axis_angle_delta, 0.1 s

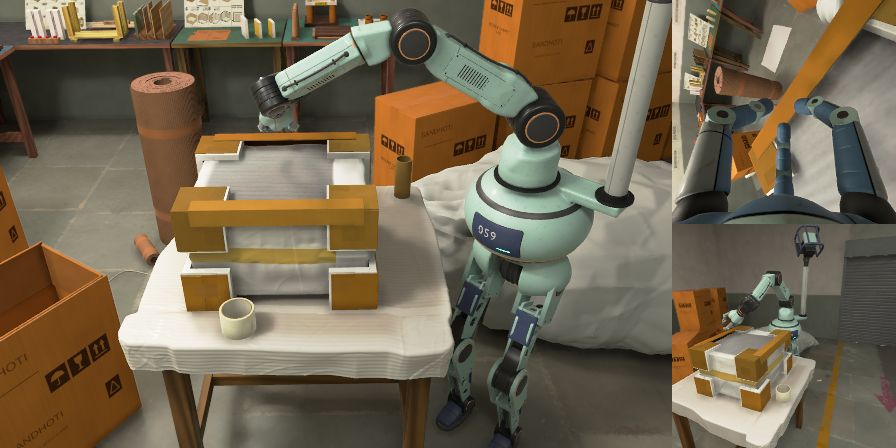R 326 -568 223, -56 -58 -59, 41 43 -81, 28, tips 0 -23 147, 19 11 146, -19 11 147. Base. Camera 1307 652 884, -59 -60 -54, -71 70 -1

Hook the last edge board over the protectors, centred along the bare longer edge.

position: 0.0 0.0 1.8; rotation: 0.72 -0.69 0.00 3.7; gripper: 6.7; thumb: 0.0 -2.3 0.0; index: 2.1 1.2 0.0; middle: -2.0 1.2 0.0
base: 0.0 0.0 0.0
